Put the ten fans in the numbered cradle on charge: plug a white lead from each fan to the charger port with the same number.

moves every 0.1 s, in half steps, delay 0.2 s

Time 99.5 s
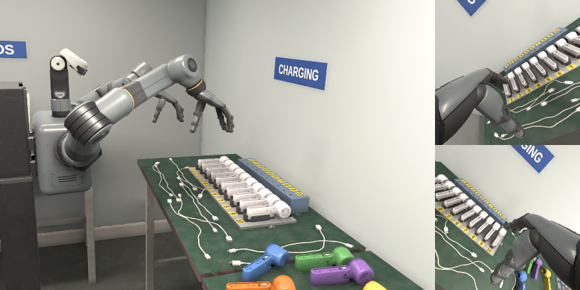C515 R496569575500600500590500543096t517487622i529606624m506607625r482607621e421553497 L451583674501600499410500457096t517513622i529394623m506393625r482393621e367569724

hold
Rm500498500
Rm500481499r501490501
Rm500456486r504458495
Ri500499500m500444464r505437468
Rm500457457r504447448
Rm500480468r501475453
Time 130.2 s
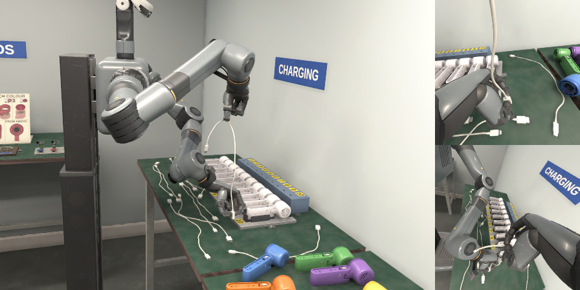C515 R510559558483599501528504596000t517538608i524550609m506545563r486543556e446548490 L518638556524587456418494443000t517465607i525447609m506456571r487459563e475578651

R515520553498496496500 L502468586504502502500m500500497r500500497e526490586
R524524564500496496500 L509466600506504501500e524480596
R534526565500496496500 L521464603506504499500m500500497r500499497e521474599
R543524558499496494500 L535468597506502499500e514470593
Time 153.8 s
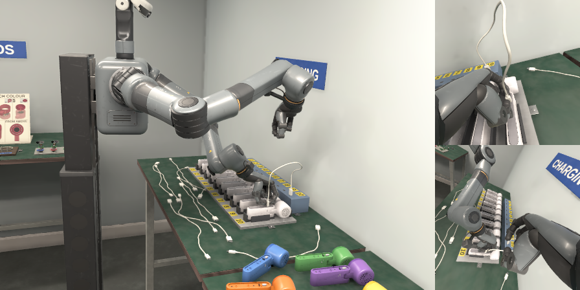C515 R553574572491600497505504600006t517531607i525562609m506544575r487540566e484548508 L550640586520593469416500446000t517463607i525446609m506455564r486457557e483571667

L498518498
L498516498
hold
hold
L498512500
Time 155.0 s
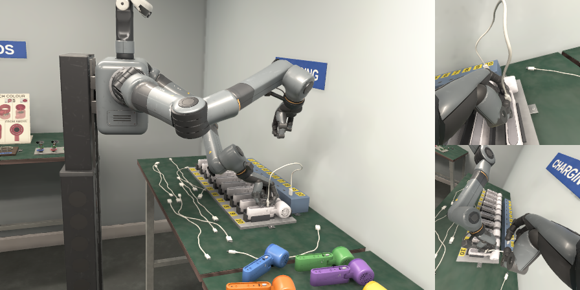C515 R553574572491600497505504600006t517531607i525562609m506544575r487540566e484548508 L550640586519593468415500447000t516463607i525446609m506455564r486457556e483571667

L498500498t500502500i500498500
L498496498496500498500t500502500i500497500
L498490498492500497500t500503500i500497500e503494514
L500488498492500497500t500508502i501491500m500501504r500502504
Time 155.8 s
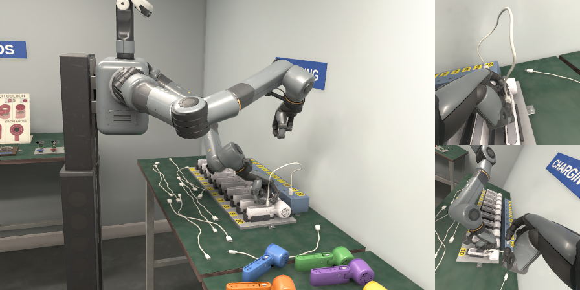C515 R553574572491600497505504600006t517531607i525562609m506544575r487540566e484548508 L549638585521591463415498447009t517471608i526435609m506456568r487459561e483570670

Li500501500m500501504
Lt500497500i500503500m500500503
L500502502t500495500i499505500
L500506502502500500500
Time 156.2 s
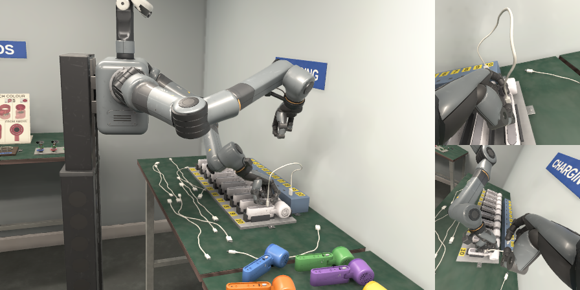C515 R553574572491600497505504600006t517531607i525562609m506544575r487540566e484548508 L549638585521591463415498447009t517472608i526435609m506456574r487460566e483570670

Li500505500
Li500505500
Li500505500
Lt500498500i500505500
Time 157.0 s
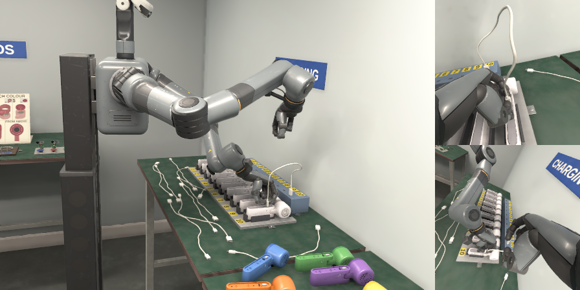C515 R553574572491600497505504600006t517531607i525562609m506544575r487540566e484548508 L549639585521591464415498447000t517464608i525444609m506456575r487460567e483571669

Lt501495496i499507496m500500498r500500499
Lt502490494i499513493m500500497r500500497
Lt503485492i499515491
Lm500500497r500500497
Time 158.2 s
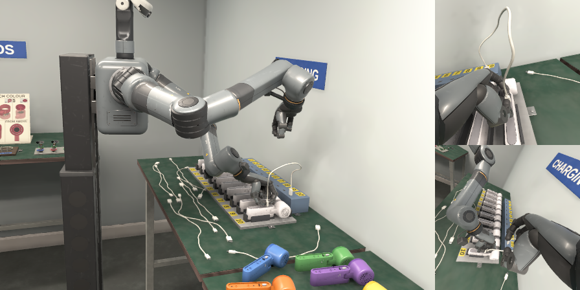C515 R553574572491600497505504600006t517531607i525562609m506544575r487540566e484548508 L549640585526590466416504446000t517462606i525445609m506456567r487459558e482572668

L500512502495500516500m500499498r500499499
L496512500500500500500
L494512501505500490500
hold
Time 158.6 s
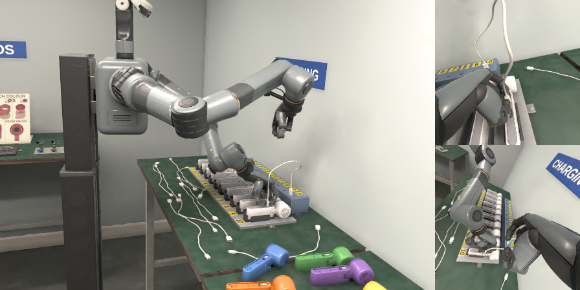C515 R553574572491600497505504600006t517531607i525562609m506544575r487540566e484548508 L549640585518591463416495447000t517462606i525445609m506455564r487458557e483572669

L496512498
L498508498e502496498
L498504498
hold
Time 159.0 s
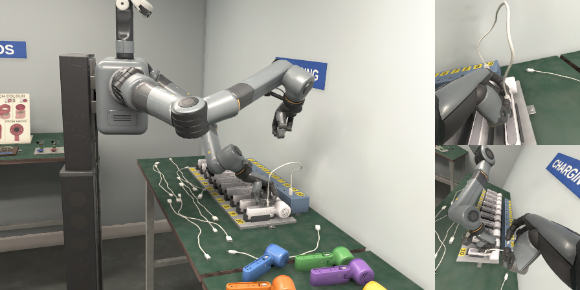C515 R553574572491600497505504600006t517531607i525562609m506544575r487540566e484548508 L549640585522591464416499446000t517462606i525445609m506455564r487458557e482572669

hold
L496504500
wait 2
L498502500t501491496i499511494
L498500500t501498499i500503499
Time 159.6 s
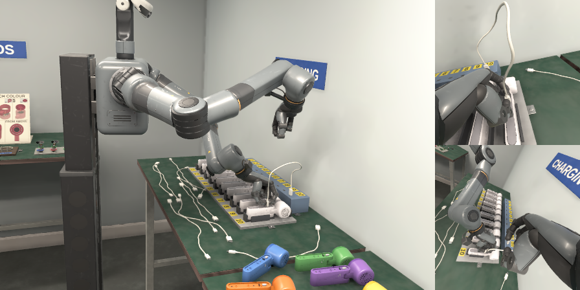C515 R553574572491600497505504600006t517531607i525562609m506544575r487540566e484548508 L549640585521591464416499446000t517462607i525445609m506455564r487458557e483571669

Lt500501500i500499500
L498498500t500502500i500498500
L495490510t500502500i500498500
L492480523t500503500i500498500
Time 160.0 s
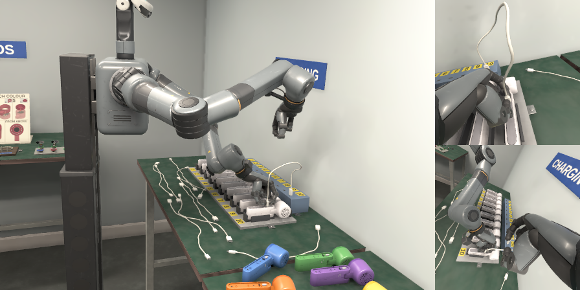C515 R553574572491600497505504600006t517531607i525562609m506544575r487540566e484548508 L549639585521591464415499447000t517463607i525443610m506455564r487458557e483571669

L483466540t500507500i501493499m500501503r500501502
L474456548t500512502i501488499m500500506r500501505e504480566
L468452543t500510502i501490500m500500506r500502506e503478560
L467454531t500506501i500495500m500500506r500501506e500482546
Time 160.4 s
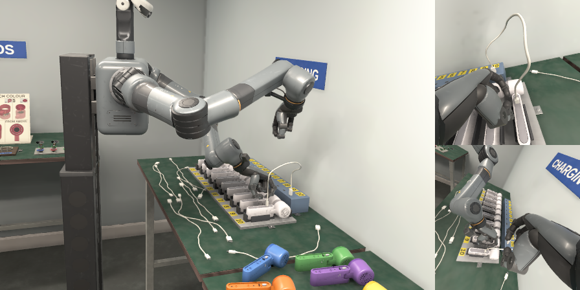C515 R553574572491600497505504600006t517531607i525562609m506544575r487540566e484548508 L546633592521591464415499447007t517470607i525437609m506455566r487459558e484569679

L473468518t500502499m500501505r500501505e499488530
L485480509m500501504r500500504e499492516
L492490503e501496506
hold
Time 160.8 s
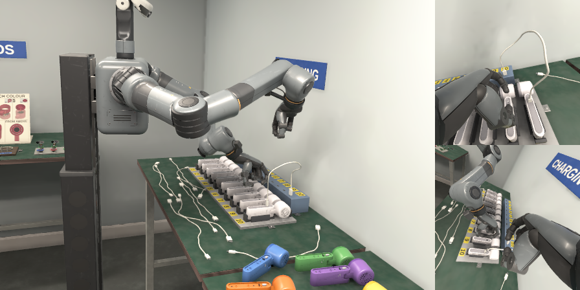C515 R553574572491600497505504600006t517531607i525562609m506544575r487540566e484548508 L540625597521591464416499446015t517476608i526432609m506456573r487460565e484566687

Lm500500501
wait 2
R500490500e500486498 L500490500e500490500
R500474500e500470498 L500474500e500474500
R498458500e500458498 L500460502e500460502
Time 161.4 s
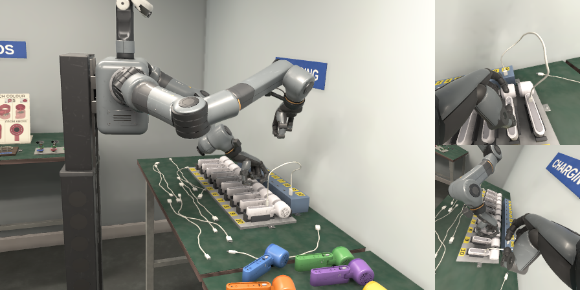C515 R553574572491600497505504600006t517531607i525562609m506544575r487540566e484547508 L540625597521591465416499446015t517476607i526432609m506456575r487460566e484565687

R498448500e500454500 L498450500e500456502
R498448500e502454502 L498448500e500454502
R500452500e500456500 L500452500e500454502
R500458500e500458500 L502458500e500458500
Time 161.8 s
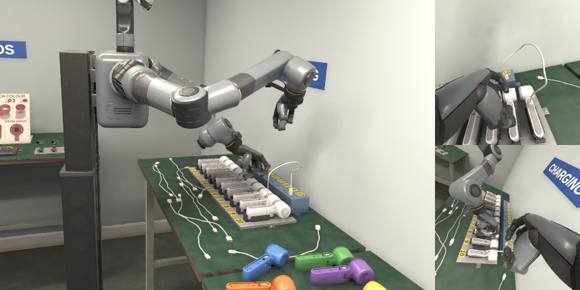C515 R553564572491600497505504600006t517531607i525562609m506544575r487540566e484537508 L540615597521591464415499447015t517476607i526432609m506456575r487460566e484556687

R500468500e498462500 L500468500e500462498
Re498476500 L500484500e498478498
Le498492500
hold
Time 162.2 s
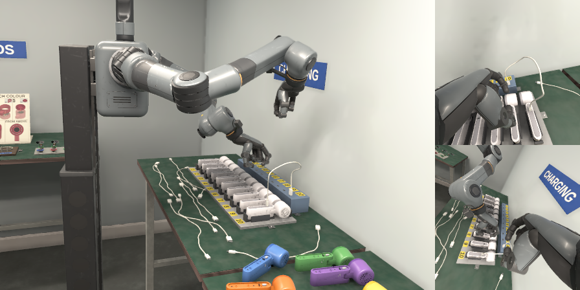C515 R553557572491600497505504600006t517531607i525562609m506544575r487540566e484531508 L540608597521591465416499446015t517476607i526432609m506456575r487460566e484549687

hold
R502498502 L500500502
R505498506 L503498506 B499500498
R507498509500498500500 L507498507500498500500 B497500495
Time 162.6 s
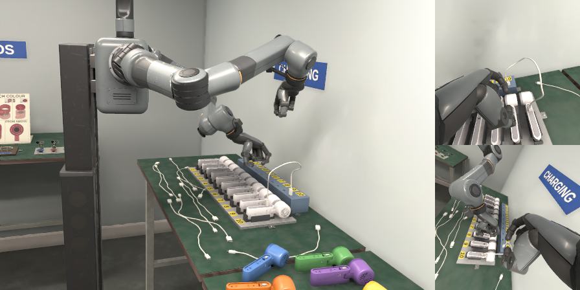C515 R553557572491600497505504600006t517531607i525562609m506544575r487540566e484530508 L540608597521591464415499447015t517476607i526432609m506456575r487460566e484548687

R511498511 L511500509 B495500491
R517498513500498500500 L513500511500498500500 B492500487
R521500516500496500500 L518498517500496500500 B490500484
R526498524 L522498522500496500500 B489500482
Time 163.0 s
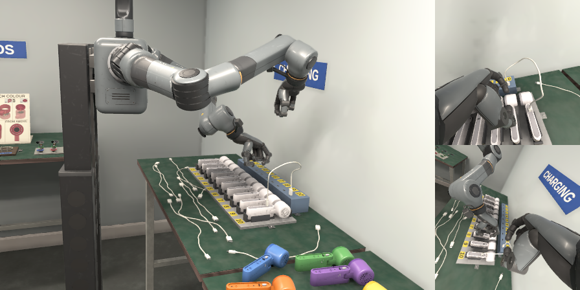C515 R553557571491600497506504600006t517531607i525562609m506544575r487540566e484530509 L540608597521591464415499447015t517476607i526432609m506456575r487460566e483548686

R529498532500494500500 L527498530500494500500 B488500481
R534500539500492498500 L529500536500494500500e500492518 B488500480
R536500543500492498500 L530500540500492498500e500490520 B488500480
R538500543500494500500 L530500540500492498500 B487500479
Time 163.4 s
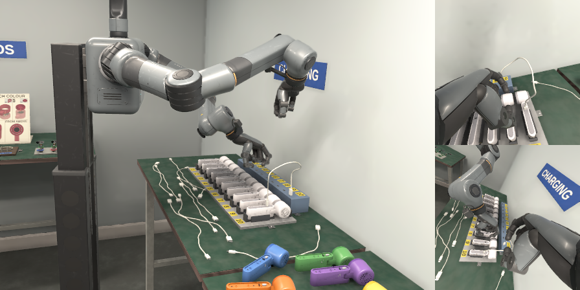C515 R552556567490599497508504600006t517531607i525562609m506544575r487540566e480531510 L539607593520591464414498449015t517476607i526432609m506456575r487460566e482547684

R536500541500494500500 L527500536500492500500 B488500480
R530498540500492498500 L523498536500492500500 B489500481
R527498538500492498500 L521498536500494500500 B491500484
R525500536500494500500 L519500534500494500500 B492500487
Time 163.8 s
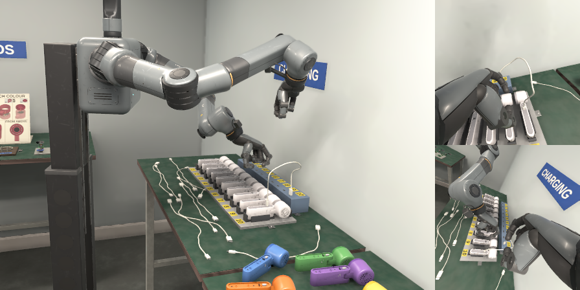C515 R551557566490599497508503600006t517531607i525562609m506544575r487540566e476530516 L539607592520591464414499449015t517476607i526432609m506456575r487460566e481546682

R521502534500494500500 L515500531500494500500 B494500491
R515500529 L510500525500494500500e499492514 B497500494
R508500523500496500500 L504500520
R506500518 L503500516500498500500
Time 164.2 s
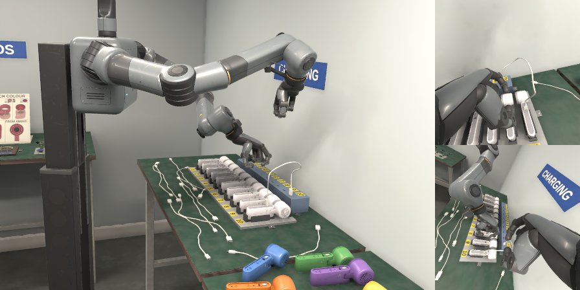C515 R551557567490599497507503600006t517531607i525562609m506544575r487540566e476529520 L539607594520591464414499449015t517476607i526432609m506456575r487460566e479546683

R505502512500498500500 L503502512500498500500
R503498508 L501500506500498500500
R498498504 L498498504
R498498502
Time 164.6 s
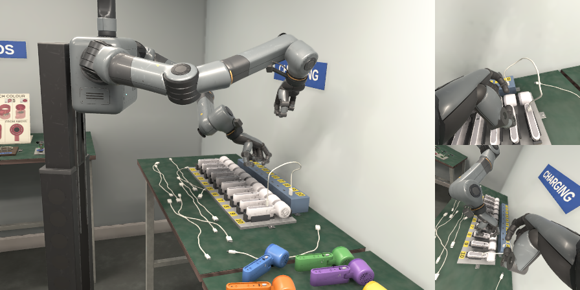C515 R553557571490599497505504600006t517531607i525562609m506544575r487540566e477528524 L540608597521591464415499447015t517476607i526432609m506456575r487460566e479545685

hold
hold
R491520489500502500500t500499500i500501500 L498474502
R482544477500506498500t500493500i501507500 L496444502
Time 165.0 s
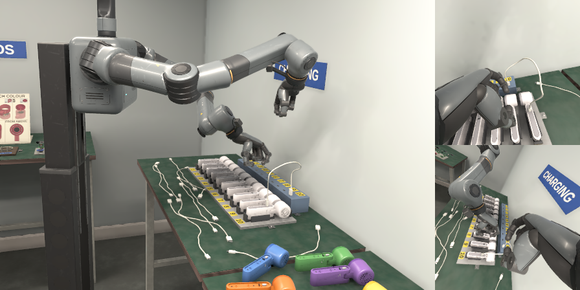C515 R553557571490599497505503600006t517531607i525562609m506544575r487540566e477528524 L540607597521591464415499447015t517476607i526432609m506456575r487460566e479545685

R471566462500510498500 L492418503e508464517
R464582453502510498500 L484402503e508456521
R462588451502510498500 L477396508e506454524
R462588453502512496500 L467410513e500462528
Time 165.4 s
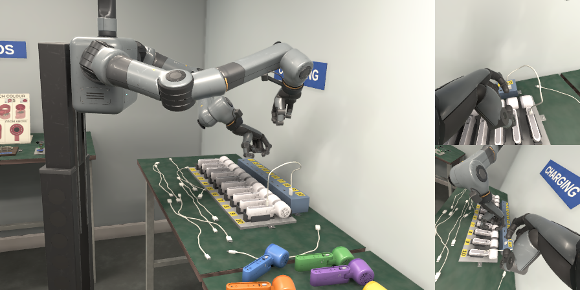C515 R548567566491600497510504599014t517525607i526568609m506544575r487540566e469536514 L539594598521591464415499447015t517476607i526432609m506456575r487460566e481538689

R462588455500512496500 L449462518e492486529
R462590455500512498500 L438522522498500500500e485514529
R464590455500510498500 L447570517e482536520
R464588453500510498500 L465594511e483544508
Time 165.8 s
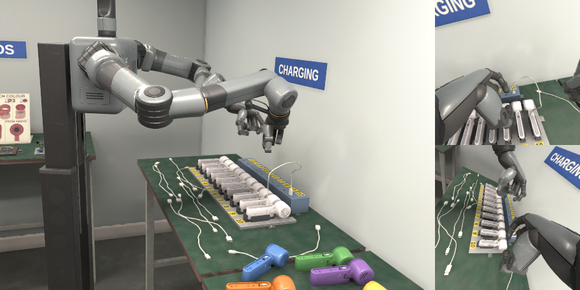C515 R540587555494600498519503598016t517524607i526569609m506544575r487540566e456544504 L530581601521591464415499447015t517476607i526432609m506456575r487460566e479535695

R466588453500512498500 L476604504e484546497
R464590453500512496500 L482606504e485546493
R462590451500512496500 L486602503e485546491
R462588453502512496500 L488592503e485542489
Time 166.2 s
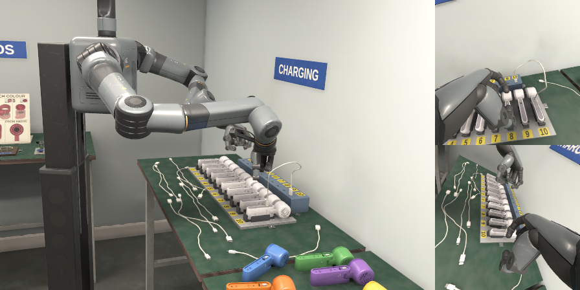C515 R533606545495600499527502596016t517524607i526569609m506544575r487540566e445550499 L522601603521591463415498447015t517476607i526432609m506456575r487460566e476545695

R464588453500512498500 L490568503e489528491
R464588455500510498500 L494542503
R464584457500510498500 L500520500
R468578459500510496500
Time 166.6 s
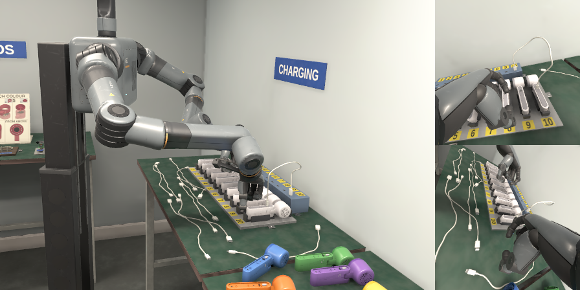C515 R525626535498600499535502593016t517524607i526569609m506544575r487540566e435555497 L520618603521591463415498447015t517476607i526432609m506456575r487460566e473551693

R477558470500508496500
R484538481
R491518491498502500500
hold
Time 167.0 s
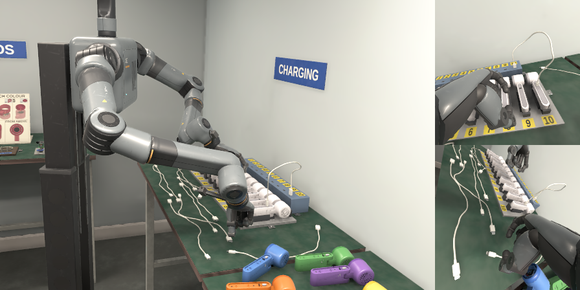C515 R518641527500600500541500591016t517524607i526569609m506544575r487540566e430559497 L520620603521591463415498447015t517476607i526432609m506456575r487460566e473552693

hold
hold
R502516502
R504536504
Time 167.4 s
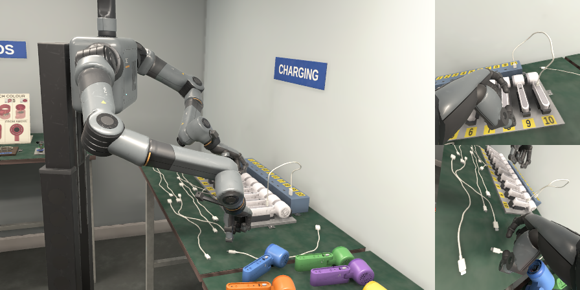C515 R518642526499600499542501591016t517524607i526569609m506544575r487540566e430559497 L520620603521591463415498447015t517476607i526432609m506456575r487460566e473552693

R505546506
R502546504
R502538502
R500530500
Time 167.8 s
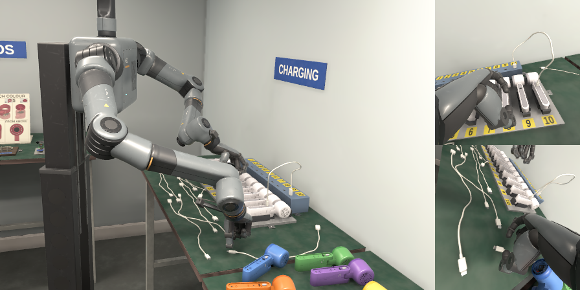C515 R518650527499600499542501591016t517524607i526569609m506544575r487540566e433563501 L520620603521591463415498447015t517476607i526432609m506456575r487460566e473552693

R500520500
R500514500
hold
Ri500500501
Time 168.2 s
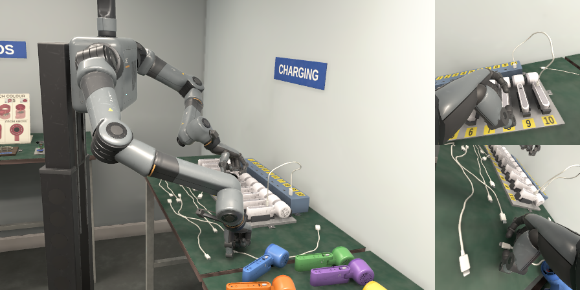C515 R519655527499600499542501591016t517524607i526569609m506544575r487540566e434565504 L520620603521591463415498447015t517476607i526432609m506456575r487460566e473552693

Rt500501500i500499500
Rt501503500i500497500m500500497r500500497
Rt501505499i500496499
Rt501510498i499492497m500500497r500500497
Rt501514496i499487495m500500497r500500497
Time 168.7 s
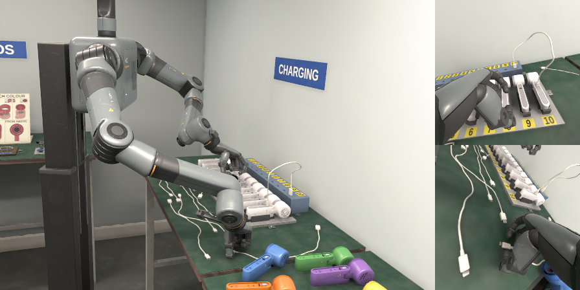C515 R519656527500600499542501591014t518525607i526567608m506544573r487540565e434566504 L520620603521591463415498447015t517476607i526432609m506456575r487460566e473552693

Rt501513496i499488495m500500497r500500497
Rt501510497i499491497m500500497r500500497
Rt501510496i499492497m500500497r500500497
Ri499491496m500500497
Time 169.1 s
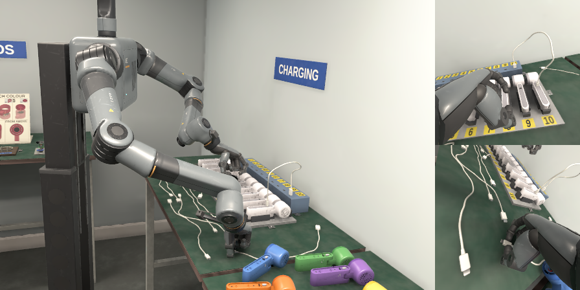C515 R519656527499600499542501591000t518535605i525559605m506544570r487540562e434566504 L520620603521591463415498447015t517476607i526432609m506456575r487460566e473552693

Rt501512495i499489495m500500497r500501498
Ri499488495m500500497r500501498
Rt501513494m500500497
R500504500i499487494m500501498r500501499
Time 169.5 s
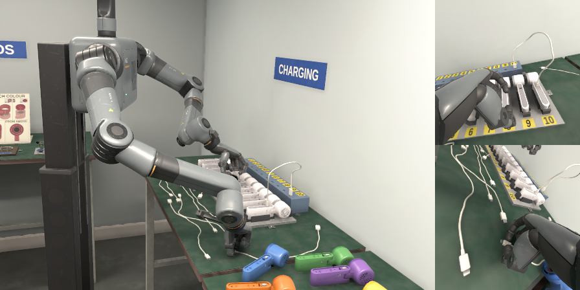C515 R519656527499600499542501591000t518536606i525559606m506544566r487541559e434565504 L520620603521590463415498447015t517476607i526432609m506456575r487460566e473552693

hold
hold
R487494511498508500500t502514493i499487493r500501499e478488482
R470484525498518500500
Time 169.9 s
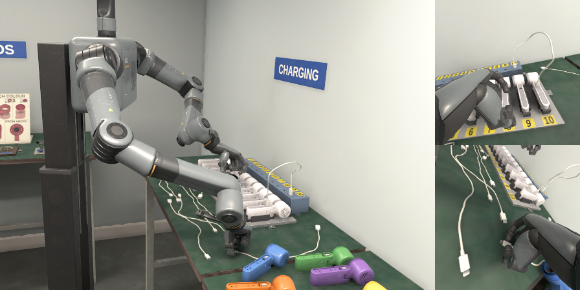C515 R519655527500600499542501591000t518535606i525558608m506545564r487542557e434565504 L520620603521590463415498447015t517476607i526432609m506456575r487460566e473552693

R451486538498526498500t503515492i499486491
R442492549500530498500
R444500549500528500500
R457506538500524500500
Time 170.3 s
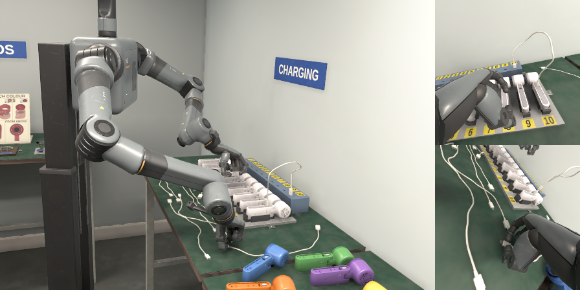C515 R511654533500600497554503584000t517536607i525558608m506545564r486543556e426563499 L520620603521591463415498447015t517476607i526432609m506456575r487460566e473552693

R470510525502518500500
R483510516502512500500
R493506507
R496502502
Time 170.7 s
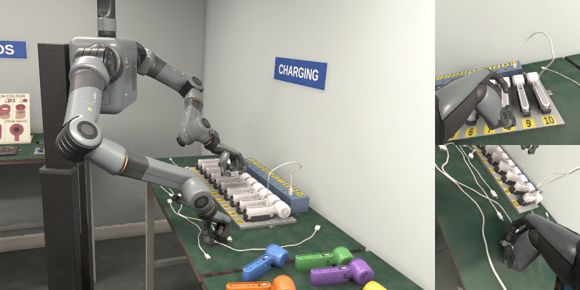C515 R503655541499600498568502574000t517536607i525558608m506545564r486543556e414564497 L520620603521591463415498447015t517476607i526432609m506456575r487460566e473552693

hold
hold
Rt502511495i499489493
Rt501504498i500496498
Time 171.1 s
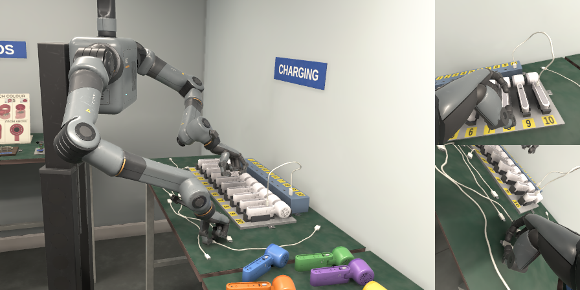C515 R502655541499600498568502573000t517536607i525558608m506545564r486543556e414564498 L520620603521591463415498447015t517476607i526432609m506456575r487460566e473552693

R502500500t500499500i500501500
Rt500498500
Rt500498500i500502500
Rt500497500i500503500
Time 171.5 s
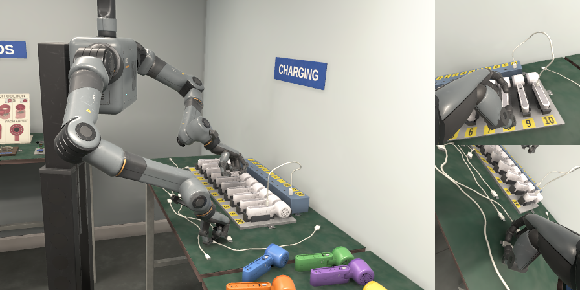C515 R502655541499600498568502573000t517535607i525558608m506545564r486543556e414564498 L520620603521591463415498447015t517476607i526432609m506456575r487460566e473552693

Rt500494500i500506500m500500502r500499502
Rt500491501i501508500m500499505r500499505
Rm500498507r500499505
Rm500499507r500499505
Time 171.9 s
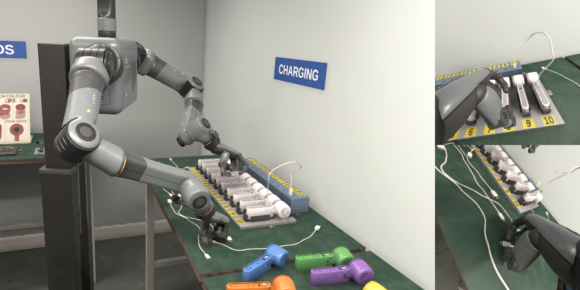C515 R502655541499600498568502573007t517531607i525563608m506545565r487542557e414564498 L520620603521591463415498447015t517476607i526432609m506456575r487460566e473552693

Rm500500506r500499505
Ri500501501r500499505
R500498500m500500503
R504484498500498500500
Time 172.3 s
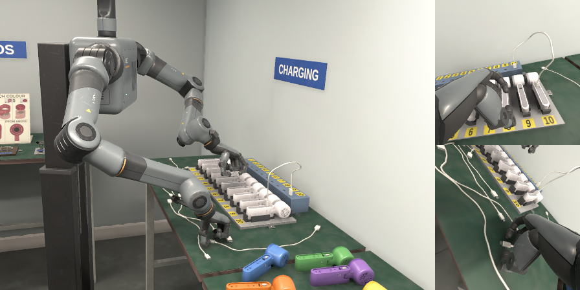C515 R502655541499600498568502573015t517525608i526568609m506544573r487541565e414564498 L520620603521591463415498447015t517476607i526432609m506456575r487460566e473552693

R513470493500494500500m500500501
R533460483500486500500
R550458472500476500500
R557464467500470500500
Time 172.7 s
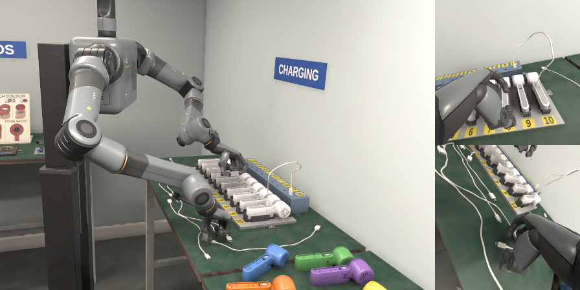C515 R506650539500600498564502577015t517525608i526568609m506543575r487541566e417561496 L520620603521590463415498447015t517476607i526432609m506456575r487460566e473552693

R557474467500470502500
R552484471500472502500
R546488476500474500500
R531492483500482500500
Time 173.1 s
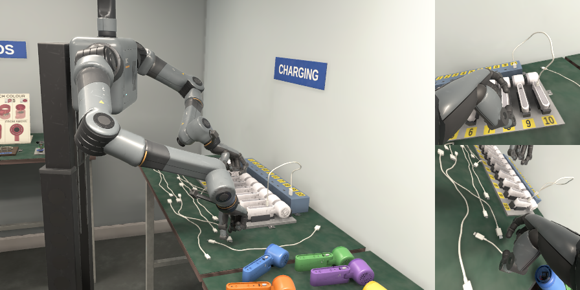C515 R518644532499600498546502589015t517525608i526568609m506543575r487541566e430558497 L520620603521591463415498447015t517476607i526432609m506456575r487460566e473552693

R519496488500488500500
R507498493
R502500498
R500500500
